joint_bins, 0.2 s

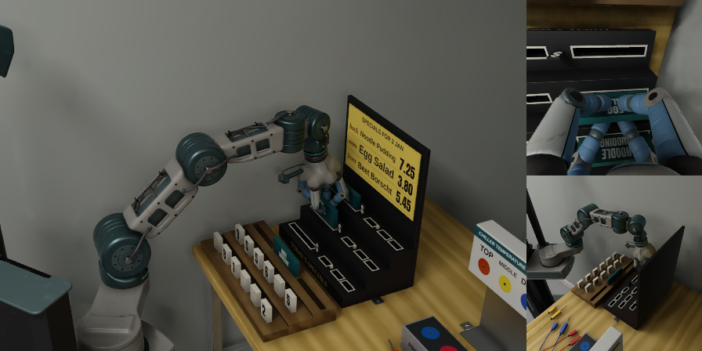R joints -27 65 40 52 -23 73 -24, 666 -217 123, 26 -6 -96, 96 16 24, 20, tips 0 -19 157, 19 0 156, 0 19 156, -19 0 156. Torso joints 537. Base. Camera -805 -851 1101, 76 42 -49, 49 -87 0

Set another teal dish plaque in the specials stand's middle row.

126 130 130 129 131 126 125 8 128 128 128 128 128 128 128 128 128 128 128 128 128 128 128 128
